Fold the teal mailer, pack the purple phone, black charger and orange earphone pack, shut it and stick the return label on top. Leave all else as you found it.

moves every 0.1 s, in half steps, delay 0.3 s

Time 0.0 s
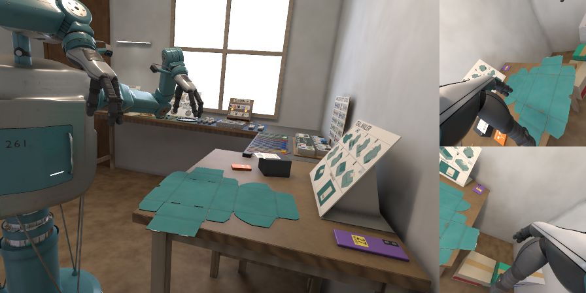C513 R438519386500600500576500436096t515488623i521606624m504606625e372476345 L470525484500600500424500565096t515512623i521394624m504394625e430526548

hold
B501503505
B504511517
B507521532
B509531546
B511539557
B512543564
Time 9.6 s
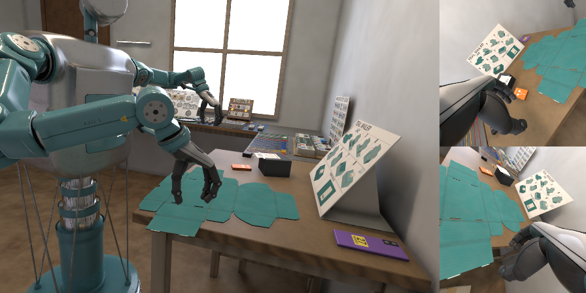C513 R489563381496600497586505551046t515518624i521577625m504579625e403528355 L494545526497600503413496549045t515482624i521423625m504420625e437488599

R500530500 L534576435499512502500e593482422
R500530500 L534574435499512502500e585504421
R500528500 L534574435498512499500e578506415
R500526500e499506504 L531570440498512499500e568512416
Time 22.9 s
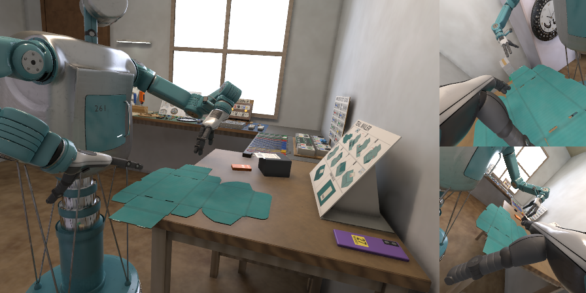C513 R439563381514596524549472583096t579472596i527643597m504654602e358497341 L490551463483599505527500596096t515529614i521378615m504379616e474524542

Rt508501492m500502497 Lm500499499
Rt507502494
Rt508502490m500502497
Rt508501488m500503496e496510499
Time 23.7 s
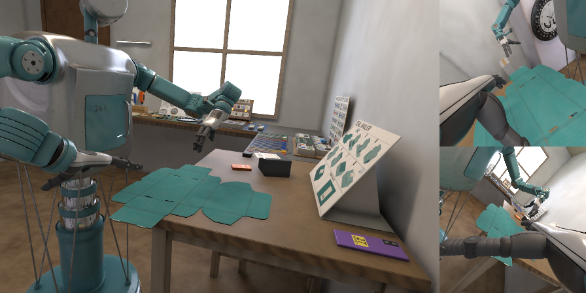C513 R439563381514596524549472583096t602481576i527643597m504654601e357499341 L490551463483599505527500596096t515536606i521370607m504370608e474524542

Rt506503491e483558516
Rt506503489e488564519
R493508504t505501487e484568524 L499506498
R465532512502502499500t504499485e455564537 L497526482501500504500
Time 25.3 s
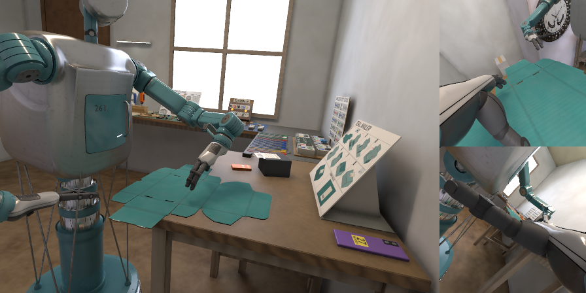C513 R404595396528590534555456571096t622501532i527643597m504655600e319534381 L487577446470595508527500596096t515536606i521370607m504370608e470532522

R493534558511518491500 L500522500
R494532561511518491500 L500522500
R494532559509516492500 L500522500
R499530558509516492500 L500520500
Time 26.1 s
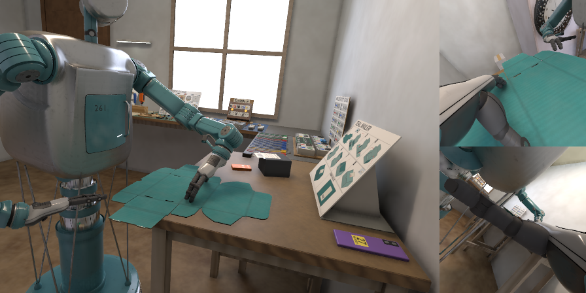C513 R403609421548580537563440549096t622501532i527643597m504655600e316543411 L488586445470595507527501596096t515536606i521370607m505369607e468535520

R557498538499502502500 Lm497501503
R556488536 Lm496502503
R551474526499498504500m500499501
R536452507496492505500 Lm496503504
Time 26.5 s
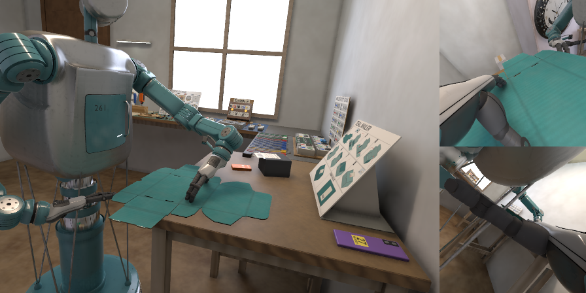C513 R413610430550579535564439546096t622501532i527643597m504656599e320547415 L488586445470595506527503596096t516536606i521370607m506368606e468535520

R522432490493486508500m500500499
R520422481493482510500m500500499 Lt499500500m495504504
R526424477493482510500m499499500
R534428473493482510500m499498502
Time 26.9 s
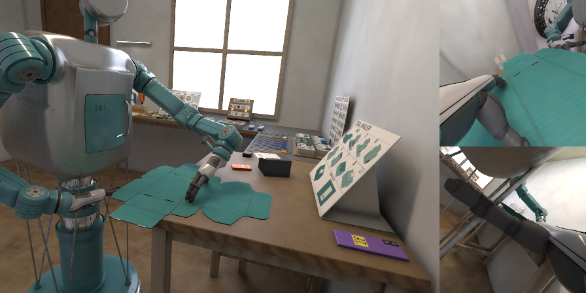C513 R422603434546581535565442550096t622501532i527643597m505655601e322548407 L488586445470595505527503596096t516536606i521370607m506368607e468535520

R540430472491482510500m498498503e554520433
R544432472491480510500e568524435 Lm495504503
R549438471491482510500m497499502
R555444471491482510500m497502499 Lm495505503
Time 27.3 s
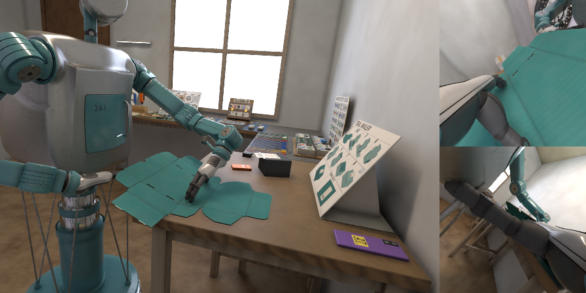C513 R427587429535587535561451562096t622501532i527643597m505652602e329550391 L488586445470595505527503596096t515537606i521370607m505368608e468535520

R559448470491480510500m497504496
R564452469491480510500m498506493
R566458470489482509500
R568462471489482509500m498504494 Lt499500500
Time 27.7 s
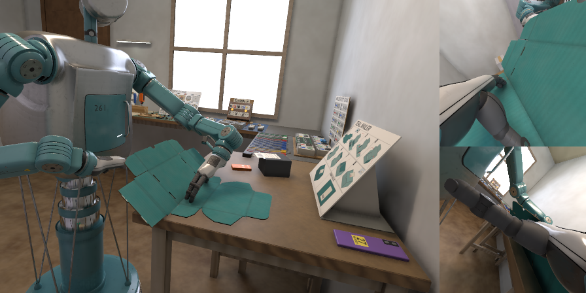C513 R437575423524592531554460574096t622501532i527643597m504652604e349554376 L488586445470595505527503596096t515537606i521370607m504369608e468535520

R556472475489486507500m499504494 Lm495505503
R507502498500502500500m499504494e503504503
R452532521511516493500m498504494e411516531
R425546533516522490500m498504494e363514550 Lm495506504
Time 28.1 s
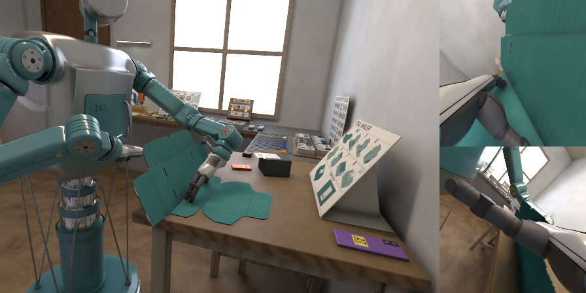C513 R450566417514595526545470584096t622501532i527643597m504655600e372551367 L488586445470595505528503596096t515537606i521370607m504369608e468535520

R425550533516524490500m498504494
R436556533514524490500m498504494 L501514502508498500500
R444562531514522490500m499504494 Lt499499500m496506504
R449568530511522491500m501504494
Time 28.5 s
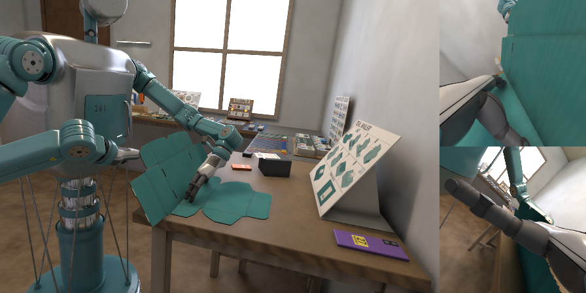C513 R440572421521593531552462577096t622501532i527643597m504657598e349554376 L487586445470595505528503596096t515537606i521370607m504369608e468535520

R452570527511522491500m502502496
R459568525509520490500m502497504e438480571
R466566523509518492500m501494509e456486568
R475558520507514492500m500493509
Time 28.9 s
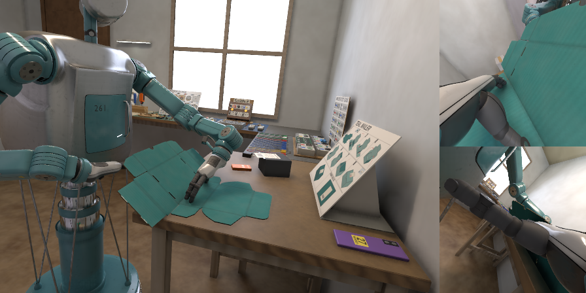C513 R429585428534587535560452563096t622501532i527643597m503661592e328549391 L488586445470595505527504596096t515537605i521370607m504369608e468535520

R483552514506512494500 Lt500499501m496507504
R483548507506510494500
R475540494504506495500
R459516462498498501500
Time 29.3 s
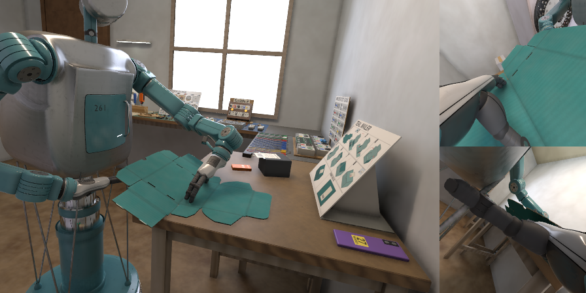C513 R423598433544583535564444552096t622501532i527643597m505654601e322548404 L487586445470595505527504596096t515536605i521370607m504369608e468535520

R445494433494488506500
R441484421493484508500
R439482421493484508500 Lm495507505
R439482421493484508500
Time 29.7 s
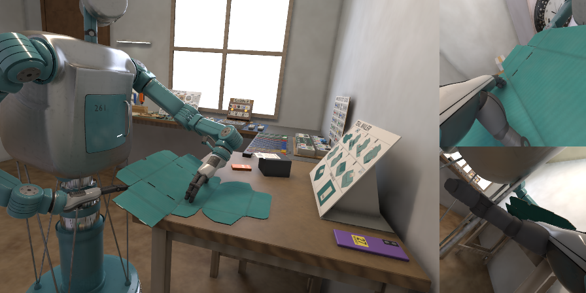C513 R416604428546582535564442551096t622501532i527643597m505653602e318544403 L488586445470595505527504596096t515536606i521370607m504369608e468535520

R445484427494486506500
R469492457496492505500 Lt499500501
R492498485
Lm495507504
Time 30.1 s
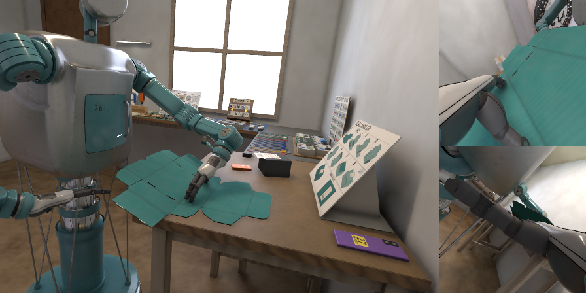C513 R400600410536586536560449562096t622501532i527643597m505653602e314535393 L488586445470595505527504596096t515536606i521370607m504369608e468535520

hold
hold
hold
hold
R500502500
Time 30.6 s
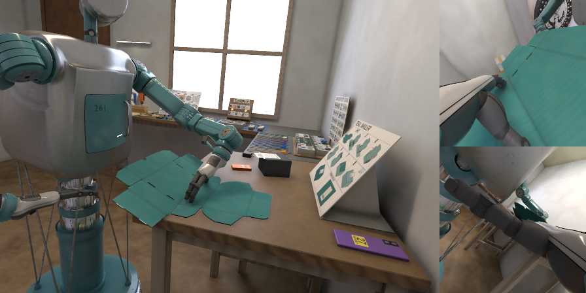C513 R399600408535587536560450563096t622501532i527643597m505653602e313534392 L488586445470595505527504596096t515537606i521370607m504369608e468535520

hold
R502502501 Lt500499500
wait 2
R504496493500498500500 L499512504
R515478465494492505500 L496500505508498494500t499499501
R531460434489484509500 L492488506505498489500
R537450419486480510500 L490476505504498487500m497507503
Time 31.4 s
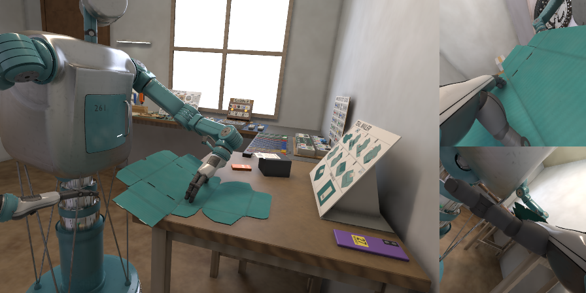C513 R400599407534587536559451564096t622501532i527643597m505653602e314534391 L487586445471595505527503596096t515536606i521370607m503370608e468535520

R538446417487480509500e546470403 L488470505500500485500t500501500m498504501
R537446419487482509500 L489466503498500487500m503496497e510492530
R543450421486482510500 L488470505498500487500m504494497
R557460432489484509500 L484476505496500484500m504494497
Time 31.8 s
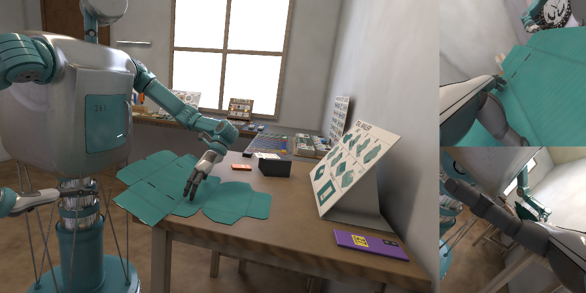C513 R406590392524592532554460574096t622501532i527643597m505653602e321529373 L486582446479598505527500596096t515536607i521370607m499377612e469536526

R574472443492488506500 L475488507495500482500
R588482458493490504500 L468496509495500482500
R596488467493494502500e600478441 L464502510494500479500
R591490469493496502500e591496461 L465504510494500479500
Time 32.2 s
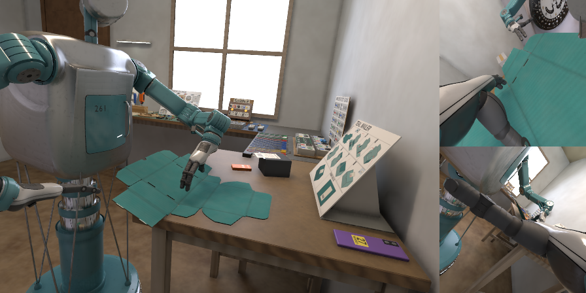C513 R420581376514596526546470584096t622501532i527643597m505653602e336524356 L482577447493600502527500596096t515536607i521370607m503370608e469535533

R584492471496496501500e582538492 L467504511495500482500
R586496478498496501500e584562511 L470506508496500484500
R593502483496496501500 L475508505496502486500
R592510486 L482514505497502491500
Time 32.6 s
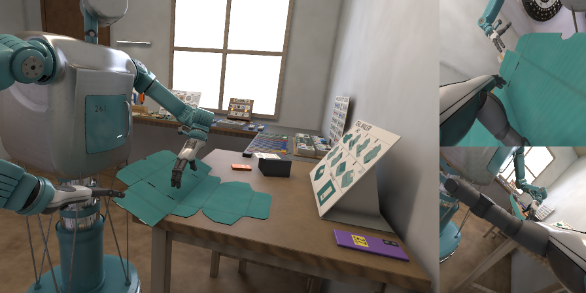C513 R436579370511597523543474586096t622501532i527643597m505653602e355525348 L476577449506600499526499596096t515536607i521370607m504370608e466538541

R588516493 L491520503498500493500
R584522499 L498524501
R584524499 L500524500499500498500
R584524499 L500524500
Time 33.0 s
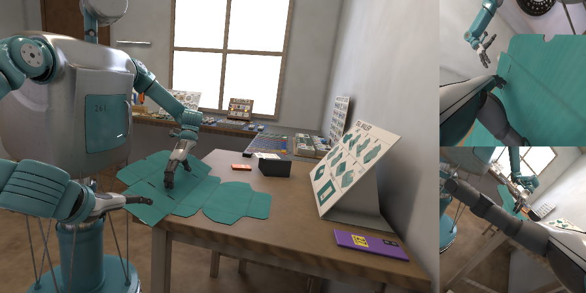C513 R455581367510597522542476588096t622501532i527643597m505653602e376535352 L472580450514599497527500596096t515536607i521370607m504370608e464540544

R584524501 L500524500
R584524501 L500524500499500498500
R584524501 L500524500
R560518502 L499518502
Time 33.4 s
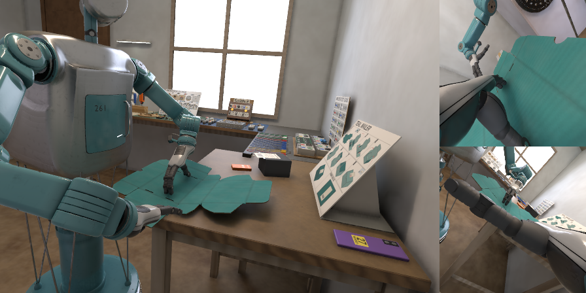C513 R473586367510597522542476588096t622501532i527643597m505653602e396538358 L472585450515599496527500596096t515536607i521370607m504370608e462542544

R527508500 Lt499500500
Lt499499500i501501501m501501501
R502502499 Lt499499500
Lt500499500
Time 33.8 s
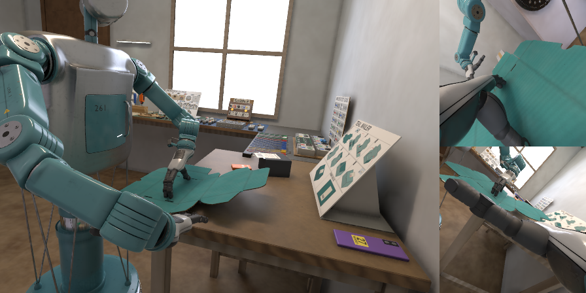C513 R485590367510597522542476588096t622501532i527643597m505653602e412533365 L472587450517598495527501596096t514537606i520369606m503369607e461543545

Lt501499500
R503502505 Lt502499501i501502501
R512510522
R523520542 Lm502501502
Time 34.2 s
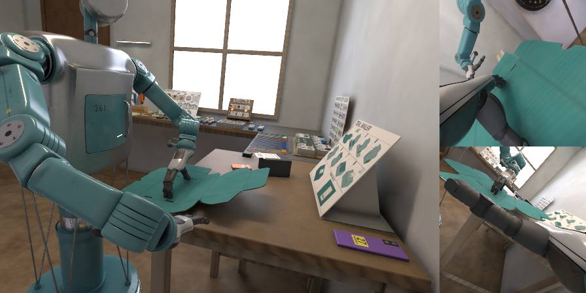C513 R485590367510597521542476588096t622501532i527643597m505653602e412534365 L472587449517598494527501596096t514537605i521369607m504369607e461543545

R525522554
R524520558 Lt502499502
R522510559 L499512502
R519504560 Lt502498502
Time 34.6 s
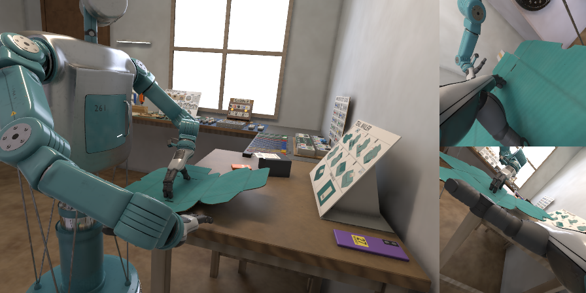C513 R489594376510597521542477588096t622501532i527643597m505653602e414536368 L472587449517598494527501596096t515537605i521370607m504369608e461543545

R519500562
R517500562
R517496562500498500500
R514488557i500501500e504504507
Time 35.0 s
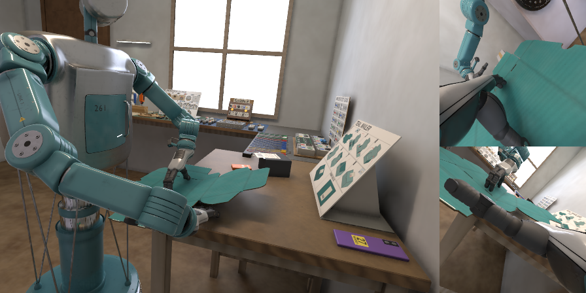C513 R493594388510597521542477588096t622501532i527643597m505653602e415540372 L472587449517598494527501596096t515537606i522370607m504369608e461543545

R507464540502496501500 L498512501
R495440522502490501500 L498512499m501501501
R486430510501482498500
R478432510501476498500i500504494 L498512499502500494500
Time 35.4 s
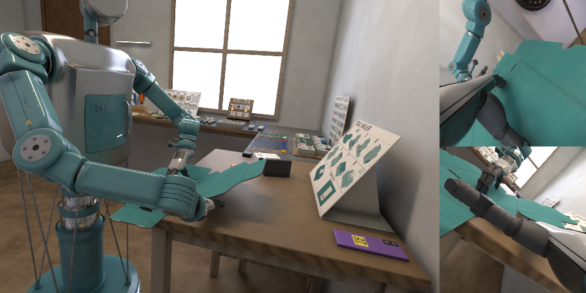C513 R495591399510597521541477588096t622501532i527644596m505653602e415541374 L473587449517598494527501596096t515537606i522370607m504369608e461543545

R469436513502472501500i500503496 L498514501498498480500i500501501
R457446516501470502500i500502497 L498514501494498465500m500501501
R445462517499476502500 L498514501492500458500
R436476518500484500500i502504495 L498514501493500456500
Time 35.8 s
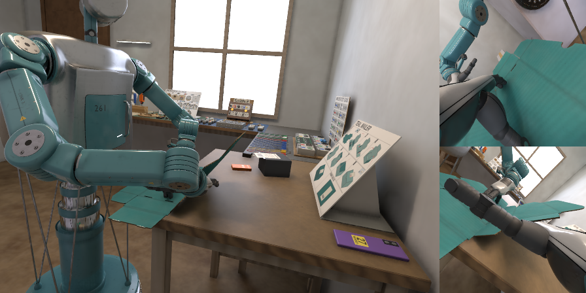C513 R491577402507597523526476594096t622501532i527645595m505653602e415538370 L473587449523597492526501596096t515537606i522370606m505369608e460544546

R431490519500490500500i503504494 L498512501492498458500i501503503
R431500519502494501500i505504494 L498512501491498460500i502504503m499499499
R436510518i506503494 L500512500494500467500t502497502i503505504
R441518515i507503494 L500512500497500476500
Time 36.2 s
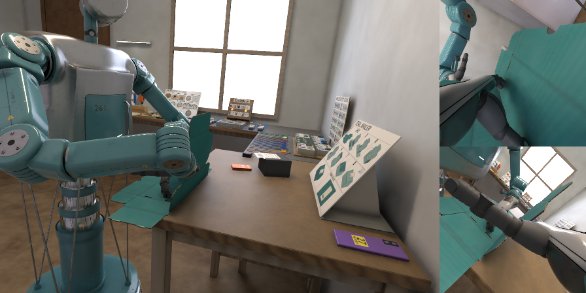C513 R478571406504597523514477596096t622501532i525646594m505653602e407539366 L473587449551585485527501596096t515537606i519368605m505370609e454548550

R448524513i506503494 L502512501500498485500t503497503i504506505
R457524510
R477516506i501504494 Li505506505
R500504500i500504494 L504512501504498501500i506507505
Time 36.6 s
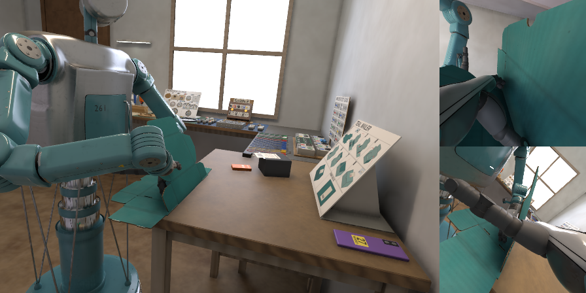C513 R465574410504597523513476596096t622501532i530647592m505653602e395543363 L473586449565573481527501596096t514537605i519368605m504369608e448552552

R538484491 L506512502507498511500t504497503
R575470481i501499501 L506512502511498520500i506507505
R596478475i500496507 L506512502515498534500
R596496473498504499500i500493510 L506514502518500545500t504497503i506508505
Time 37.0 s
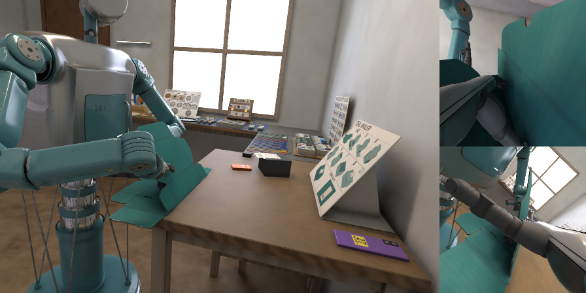C513 R467573409503597524513476596096t622501532i528652585m505653602e395543363 L473586449562576481527502596096t514537606i519369606m504369608e449552552

R588516473498514499500i500494508 L506514502520500552500
R573532468498522499500i499493508 L503514503519500554500i506508505
R539532447498522499500 L501512502517500547500
R507524423499518498500i499499501 L501512502514500538500i505508506
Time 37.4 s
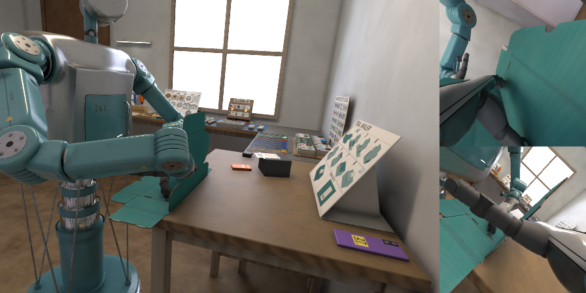C513 R484572404504597524517476596096t622501532i527645595m505653602e412538369 L473587449539591488527501596096t515537606i521369606m504369608e457546548

R482516402499514498500i500502498 L499512504509500526500
R469510396500508500500i500502497 L497512503507500519500
R463506395500506500500i500502498 L497514503507502517500
R467504404 L497514503508502515500i502507504m501501501
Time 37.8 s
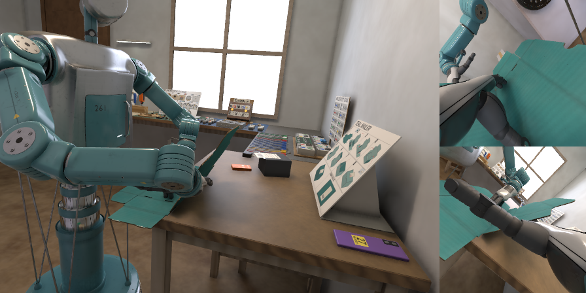C513 R487578386507597523530476592096t622501532i527642598m505653602e412537366 L473587449512599496526501597096t516537606i523371608m504369608e462542544

R480504442498504499500
L496514505503500503500t502496502i501506503
R500500500499500502500 L496514505i500505502
Li499504502
